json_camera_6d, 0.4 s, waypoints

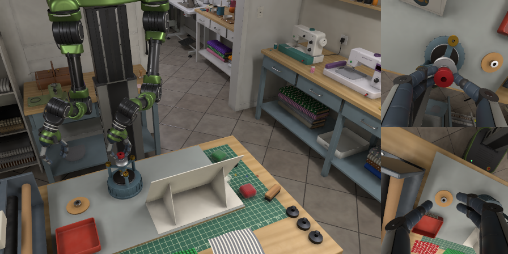R -595 137 1403, 0 83 56, 60 -45 66, 45, tips 0 -32 145, 12 30 146, -12 30 146. L -325 129 1467, 1 83 56, -80 34 -49, 27, tips 0 23 145, 12 -21 146, -12 -22 146. Base. Camera 1971, 0 -83 -55
{"right": {"position": [-0.595, 0.137, 1.403], "rotation": [-0.798, -0.336, 0.501, 0.603, -0.446, 0.661], "gripper": 0.045, "thumb": [0.000, -0.032, 0.145], "index": [0.012, 0.030, 0.146], "middle": [-0.012, 0.030, 0.146]}, "left": {"position": [-0.325, 0.129, 1.467], "rotation": [0.593, 0.447, -0.670, -0.805, 0.335, -0.490], "gripper": 0.027, "thumb": [0.000, 0.023, 0.145], "index": [0.012, -0.021, 0.146], "middle": [-0.012, -0.022, 0.146]}, "base": [0.000, 0.000, 0.000]}

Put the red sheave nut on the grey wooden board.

{"right": {"position": [-0.595, 0.137, 1.403], "rotation": [-0.798, -0.336, 0.501, 0.603, -0.446, 0.661], "gripper": 0.045, "thumb": [0.000, -0.032, 0.145], "index": [0.012, 0.030, 0.146], "middle": [-0.012, 0.030, 0.146]}, "left": {"position": [-0.326, 0.124, 1.463], "rotation": [0.888, 0.252, -0.384, -0.459, 0.490, -0.741], "gripper": 0.012, "thumb": [0.000, 0.012, 0.142], "index": [0.012, -0.011, 0.144], "middle": [-0.012, -0.012, 0.144]}, "base": [0.000, 0.000, 0.000]}
